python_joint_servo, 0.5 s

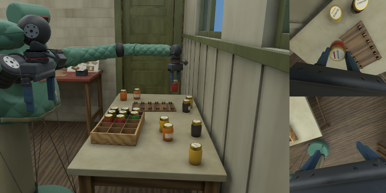R joints 44 106 -30 120 -72 97 -159, 485 -625 314, 0 0 -100, 0 -100 0, 110. L joints 97 55 -94 85 -87 92 -14, 869 442 180, 0 0 -100, -70 -72 0, 46. Torso joints 605. Base. Camera 894 -1302 526, -13 96 -26, 99 14 0
right.servo_j([0.770, 1.850, -0.523, 2.086, -1.264, 1.694, -2.777])
right.gripper.move(0.110)
left.servo_j([1.686, 0.956, -1.632, 1.485, -1.513, 1.599, -0.242])
left.gripper.move(0.046)
torso.move(0.605)
base.move(0.000, 0.000, 0.000)

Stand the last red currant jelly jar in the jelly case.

right.servo_j([0.770, 1.850, -0.522, 2.087, -1.264, 1.695, -2.777])
left.servo_j([1.690, 0.909, -1.627, 1.679, -1.497, 1.591, 0.000])
left.gripper.move(0.037)
